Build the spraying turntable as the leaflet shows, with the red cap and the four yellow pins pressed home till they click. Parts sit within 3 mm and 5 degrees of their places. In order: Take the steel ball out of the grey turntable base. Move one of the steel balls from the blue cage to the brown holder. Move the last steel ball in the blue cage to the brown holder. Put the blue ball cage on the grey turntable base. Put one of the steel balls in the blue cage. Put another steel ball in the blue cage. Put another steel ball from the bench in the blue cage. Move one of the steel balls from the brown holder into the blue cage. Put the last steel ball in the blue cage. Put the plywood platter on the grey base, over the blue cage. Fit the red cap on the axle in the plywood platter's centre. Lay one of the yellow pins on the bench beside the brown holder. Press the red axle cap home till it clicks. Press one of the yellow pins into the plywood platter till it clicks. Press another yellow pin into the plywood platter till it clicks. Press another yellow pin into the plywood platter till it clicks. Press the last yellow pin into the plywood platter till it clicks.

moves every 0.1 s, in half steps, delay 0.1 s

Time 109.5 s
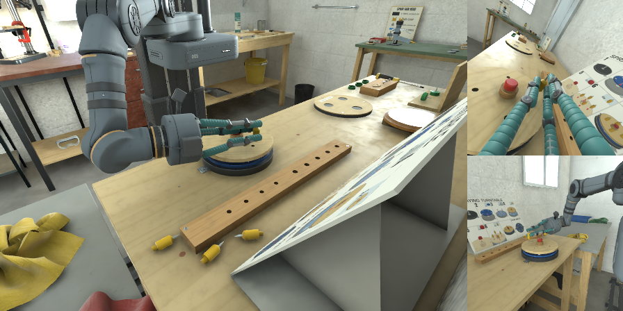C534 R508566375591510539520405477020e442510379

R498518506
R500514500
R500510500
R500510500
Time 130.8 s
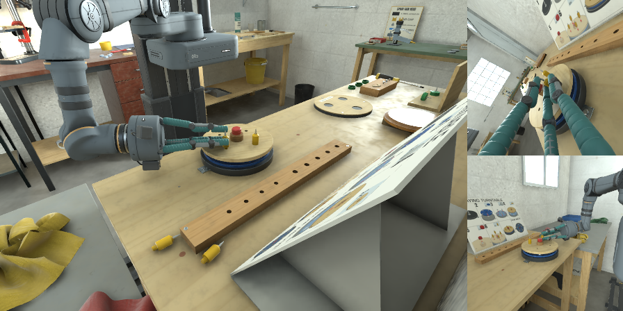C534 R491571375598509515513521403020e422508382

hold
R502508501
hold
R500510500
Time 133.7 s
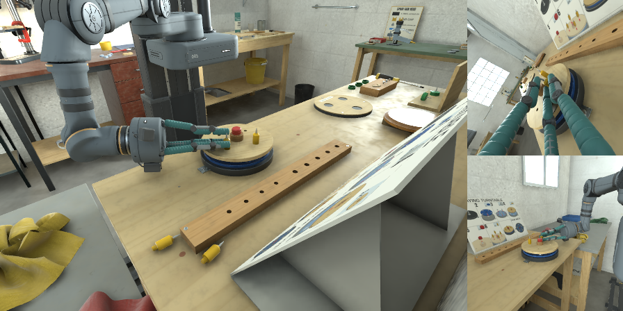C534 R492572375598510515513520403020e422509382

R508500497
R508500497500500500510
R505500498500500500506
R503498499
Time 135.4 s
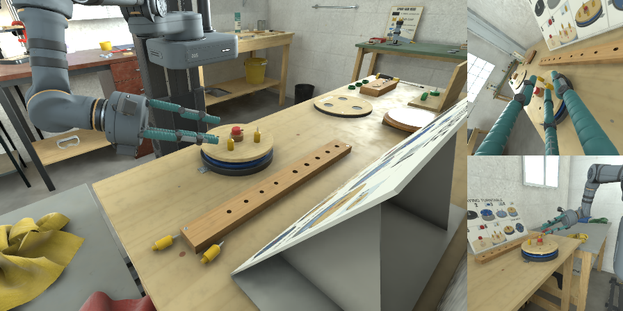C534 R484563365594531513510512401043e421492385

R475498437477494542500
R474502439476494544500
R477506442478492545500
R479508443478492545500
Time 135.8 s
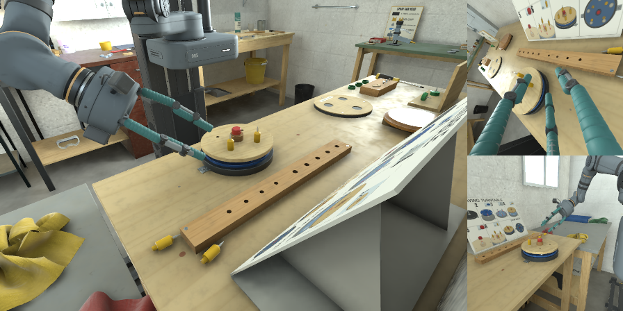C534 R479562352579561509513499401062e426478387

R480510441480490546500
R479512443480490546500
R480514441480488546500
R478514440483488545500
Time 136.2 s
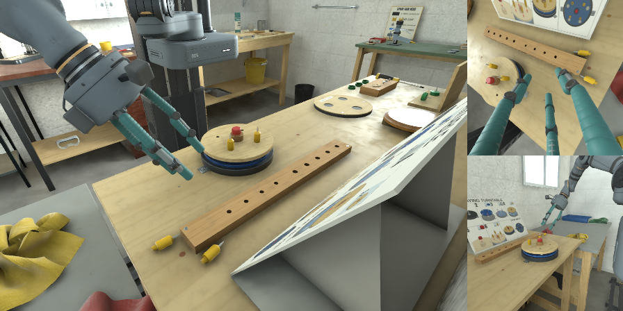C534 R474564339553585503522490403062e437472387

R478518440485488546500
R479522438487488545500
R479524438488488543500
R479526443490488537500
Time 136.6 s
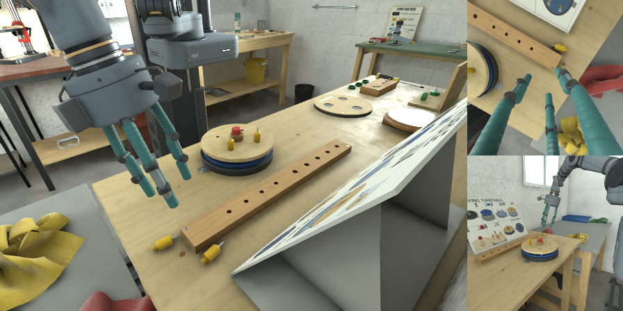C534 R470567326523597497535489407062e449475384

R483522458493492527500
R489518476495496517500
R493512491
hold
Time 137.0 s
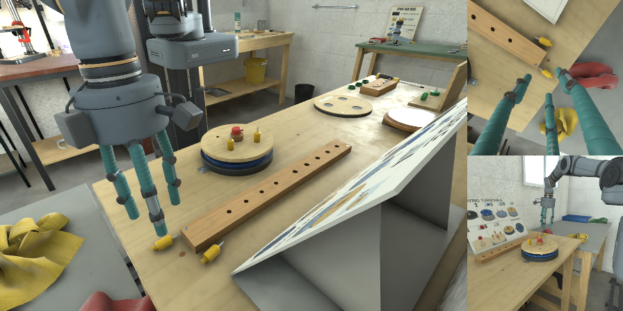C534 R467571317506600493541491409062e457484380

hold
hold
R502504501501500503473
R504508500501500507500
R506510501500500509500
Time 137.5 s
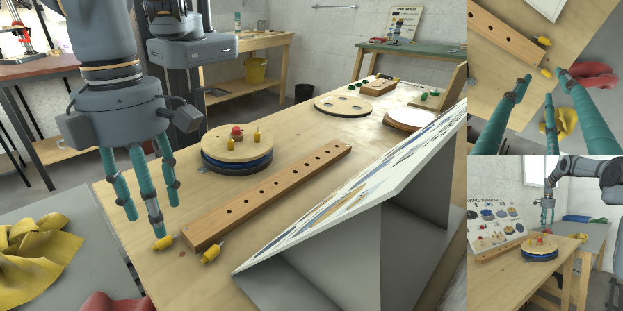C534 R466572317505600493541492409062e458485380

R506510501500500509500
R506510502500500509500
R502510501501502507500
R503510499499502506500
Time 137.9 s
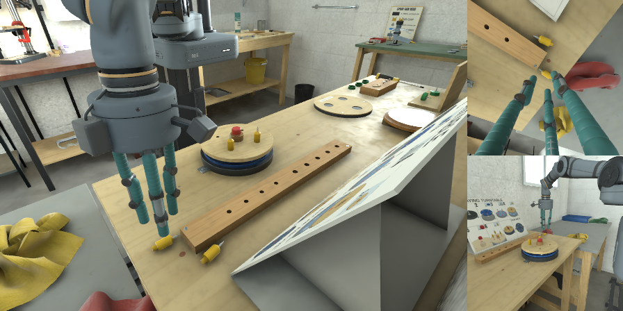C534 R468574318499600494542495409035e462487379

R503510499499500506500
R504510502501500507500
R502510501501500507500
R502512501
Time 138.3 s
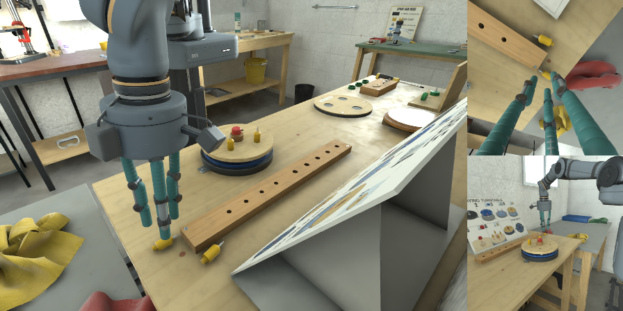C534 R468576318494600494541497409035e465489379

R502512501499500502500
R500512500
R500510500
R500512500
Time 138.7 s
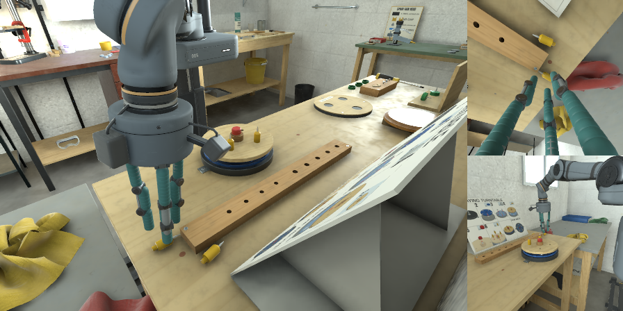C534 R468579318491599494541498409035e466491378

R500512500
R500510500
R501510498
R500512500
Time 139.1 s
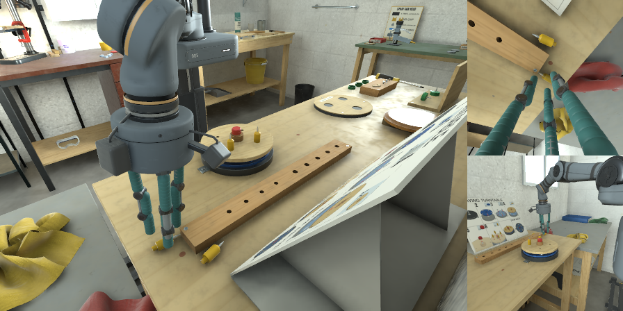C534 R468581318491599494541498409035e466492378

R500512500
R500512500
R500510500
R500510500
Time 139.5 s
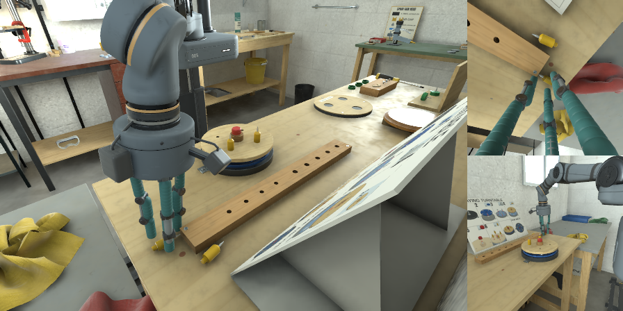C534 R468584318491599494541498409035e466494378

R500512500
hold
R501504498500502500477
hold
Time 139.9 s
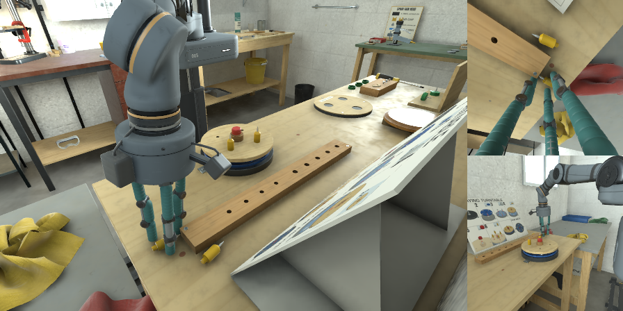C534 R468586318492599494541498409034e466495378

hold
R499504497499498502500
hold
hold
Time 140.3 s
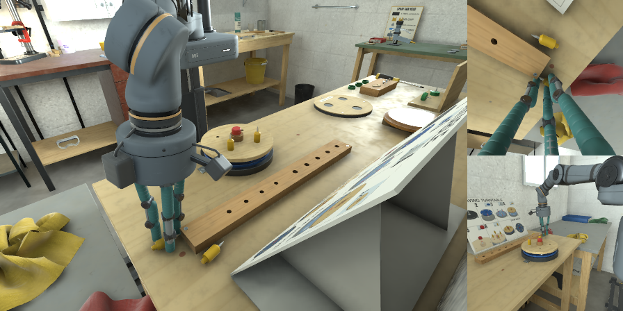C534 R469586318491599494541498409022e467495378

R498486499501500498500
R498470504500502496500
R504458526502504486500
R511454550505508474500
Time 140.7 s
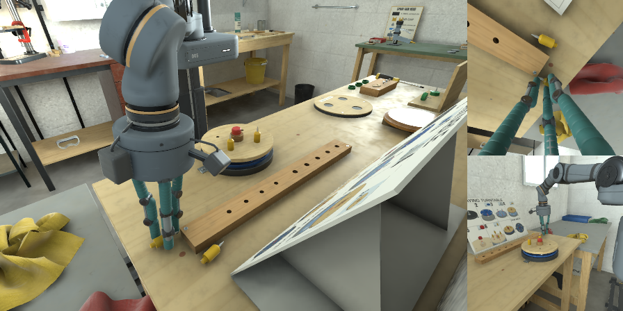C534 R468583318492600494541498409021e466492378

R512458568509510465500e436420533
R513466580512512457500
R514474583514512454500
R516476579514512452500
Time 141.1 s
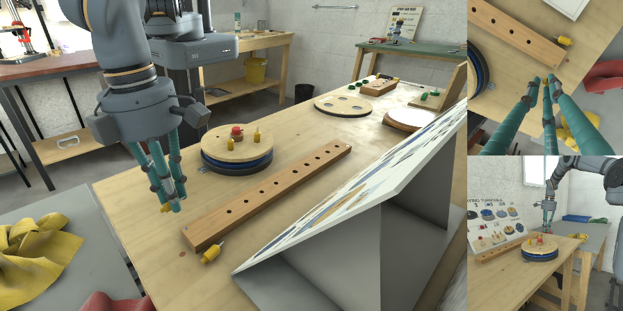C534 R471574331516599498533493406021e454475385

R517480577514512452500
R516482574517512451500
R514484574520512450500
R516484574520510450500
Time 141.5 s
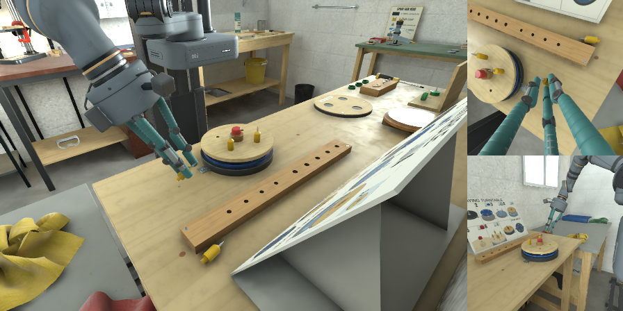C534 R474570348548587504521493403021e439468390

R516486574520510450500
R518486575519510451500
R518488575521508452500
R517488577523506453500
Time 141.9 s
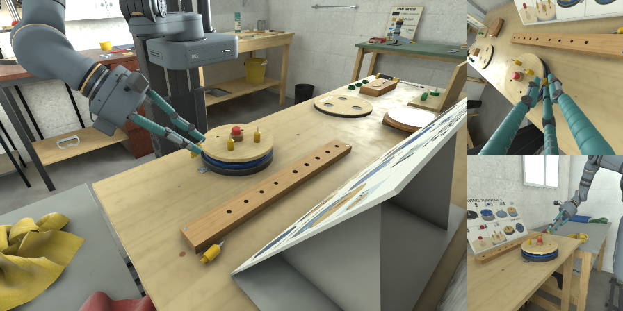C534 R477567364576564510512501401021e425473391

R518488580523504453500
R517490581520504454500
R519492582520504459500
R518494580518502464500
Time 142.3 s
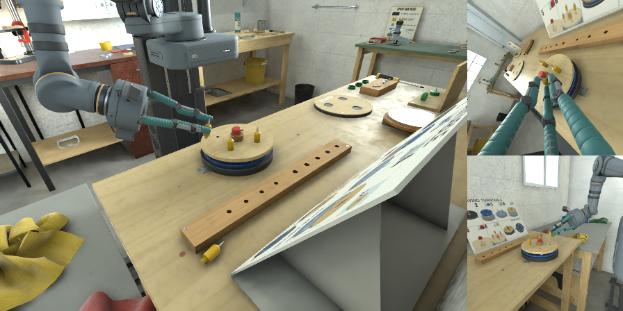C534 R481565381594532514510512401021e416485389

R514498563513500475500
R509502539509498484500
R505502519503498493500
hold
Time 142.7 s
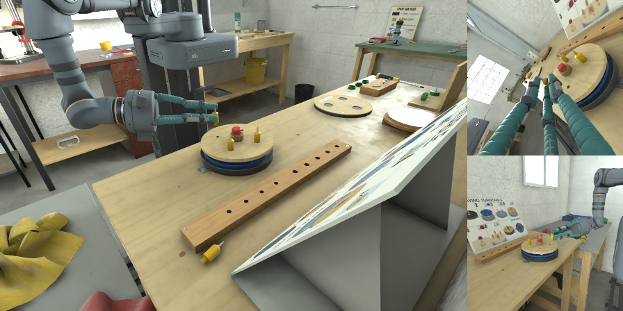C534 R484564395598511515512520403021e412497388

hold
hold
R501506487
R502514475
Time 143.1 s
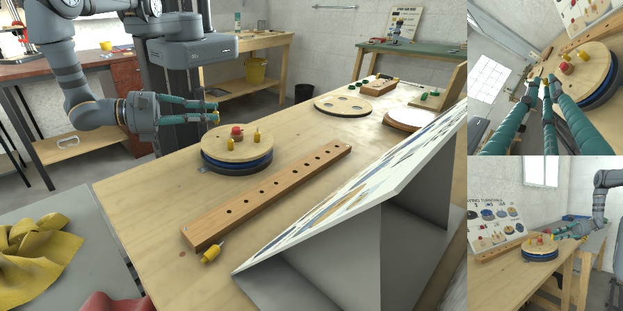C534 R484564396598511515513520403021e412498388

R503522473
R504528480500502500500
R502522490
R499514497
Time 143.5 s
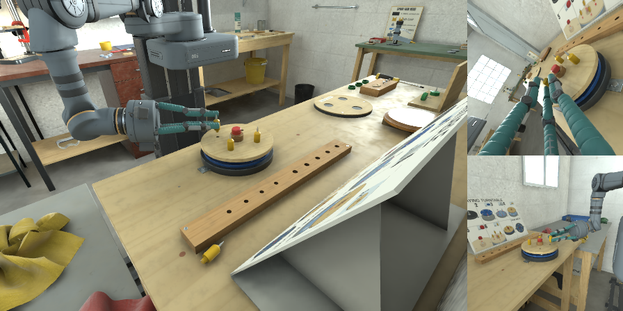C534 R485569391598510515513520403021e414503387

R498512499
R500510500
hold
R500504500
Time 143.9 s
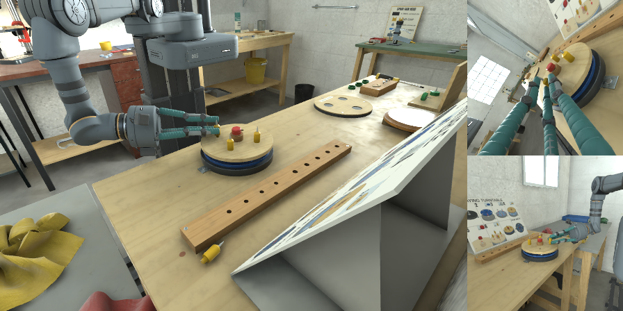C534 R485571390598510515512520403021e413506387

hold
hold
R500506500
R500508500
R502510501
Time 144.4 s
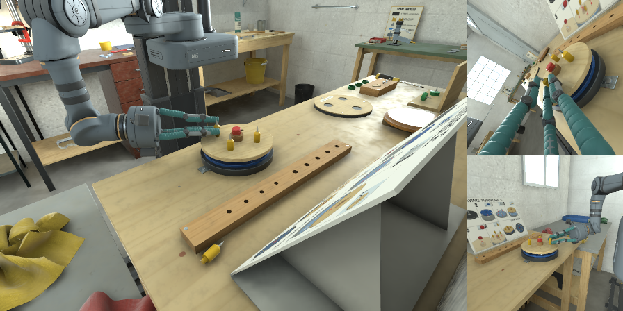C534 R485571390598510514512520403021e413506387

R502512501
hold
hold
hold
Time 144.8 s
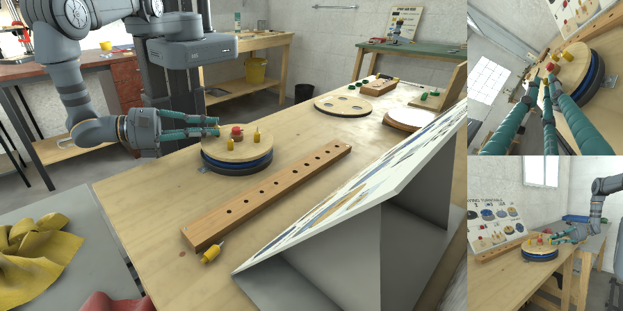C534 R485572390599509514512520403021e413507387

R500514500
R500518500
R502518501
hold
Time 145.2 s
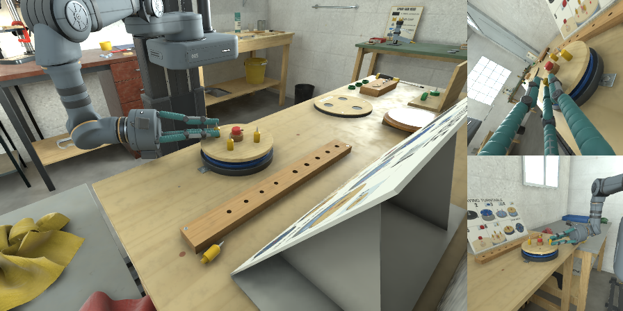C534 R485573390599508514512521403021e413508387

hold
R502508501
R502504501
R502498501
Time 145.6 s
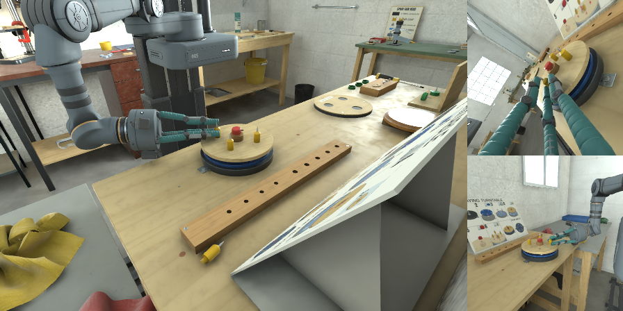C534 R485573390599509514512521403021e413508387

R500496500
R500496500
hold
hold
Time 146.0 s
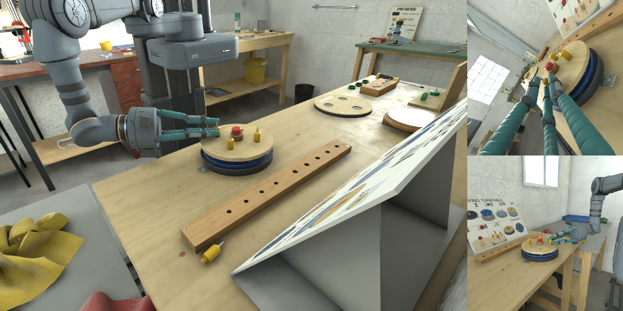C534 R485572390598511515512520403021e413506387

hold
R500502500
R500502496
R498502490
R497500486498500499500
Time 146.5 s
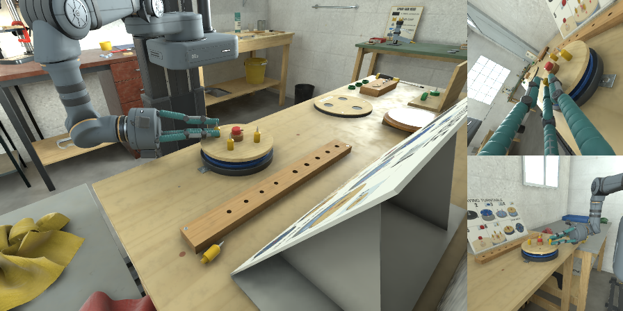C534 R485573390598510515513521403021e414507386

R499500487498500499510
R500500491498502499506
hold
R500498500
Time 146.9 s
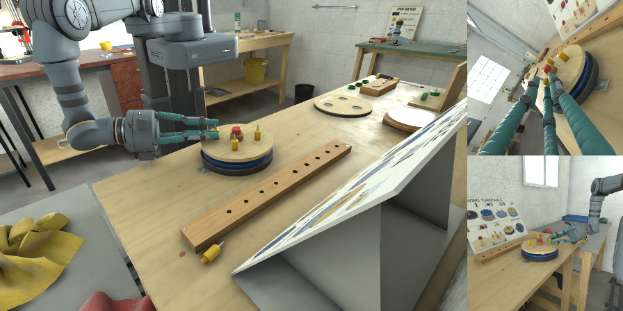C534 R484572388598510515513520403026e414507386

hold
hold
hold
R487492499
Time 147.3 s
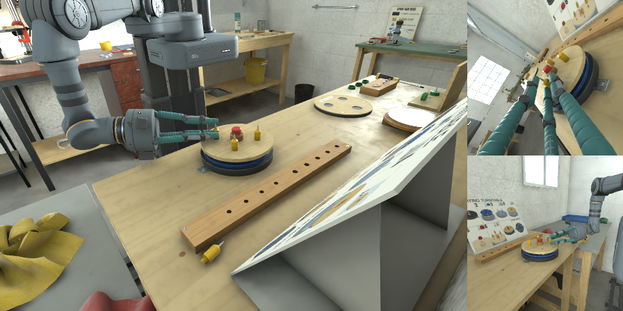C534 R484572388598510515512520403027e414507386

R476484496
R476474494492500503500
R482466490480498506535
R491460474462496512500
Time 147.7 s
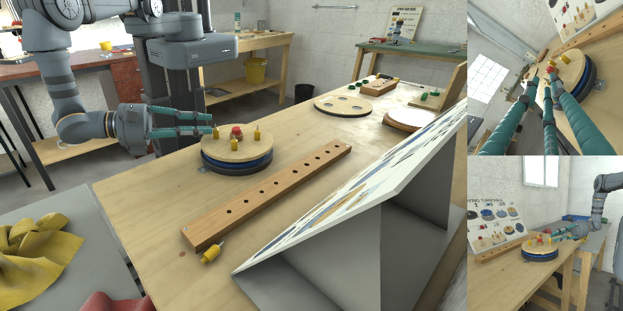C534 R480568387598512514512516402027e411503388

R496458459447492516500e515412520
R500464450437488520500
R499472447434486522500
R503480443437484520500
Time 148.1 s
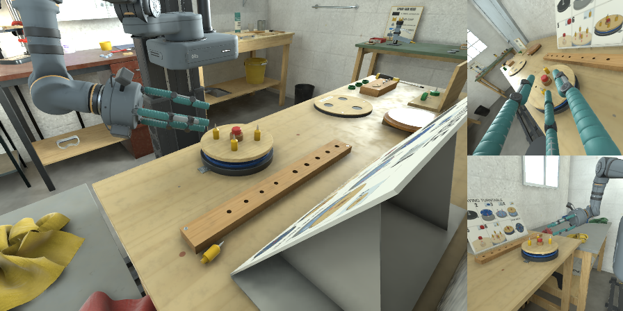C534 R479560378594531512519477405052e414485391

R505486439438482521500
R505492439442480523500
R504496441449480522500
R505502454463484515500
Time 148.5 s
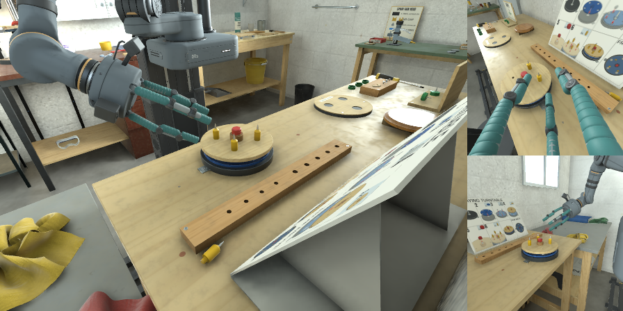C534 R480557365586550507539443428062e420473394

R504506471479490508500
R500504485489498504500
hold
hold
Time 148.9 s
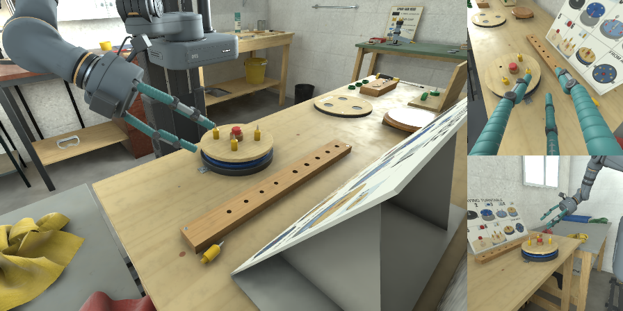C534 R481557359583556504547436440062e424471394

hold
hold
R501504498497494503500
R502516494488484508500
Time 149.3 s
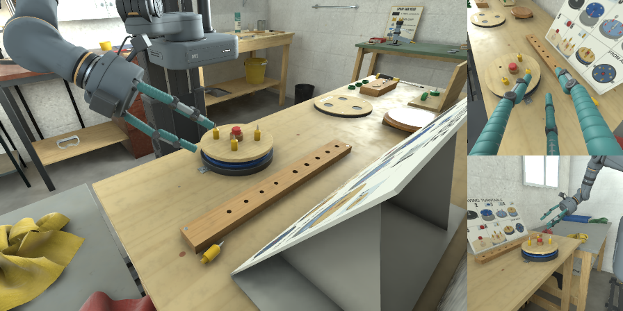C534 R480557359582557504547435440062e424471394

R503530488475470517500
R501544477461454525500e545506476
R500552461449442532500e562506468
R498556440442430538500e575510467
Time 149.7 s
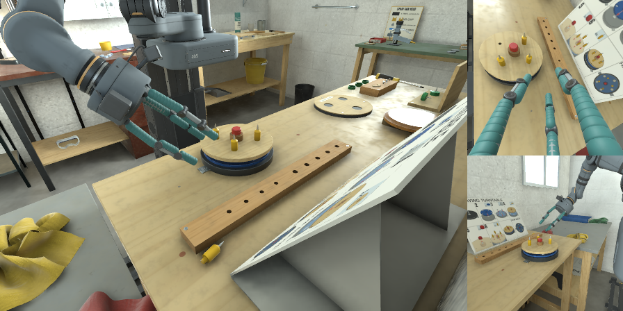C534 R480565355571569510569433471062e430473391

R493552421435420544500e583514470
R490540402433416545500e586512476
R493522386432416547500e590508483
R500506380436418546500e591510487
